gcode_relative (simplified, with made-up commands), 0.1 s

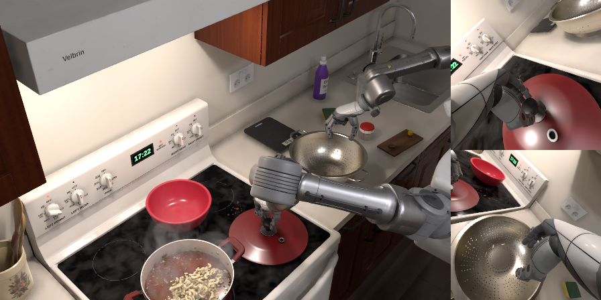R 562 -182 179, 0 1 -100, 91 42 0, 55, tips 13 15 134, 25 86 136, 7 87 135, -11 43 72. L 541 252 68, 0 0 -100, -94 35 0, 32, tips 14 -23 134, 26 -71 135, 6 -70 135, -11 -47 60. Base. Camera -188 1194 1248, 56 -57 -60, -72 -69 -1

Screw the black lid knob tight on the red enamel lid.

T2 G91 G1 X0.0 Y0.0 Z0.0 A0.0 B0.0 C0.0 S18.3
T2 M100 (thumb) 0.0 10.0 2.0
T2 M100 (index) -0.9 -4.2 1.1
T2 M100 (middle) 0.0 -3.1 2.0
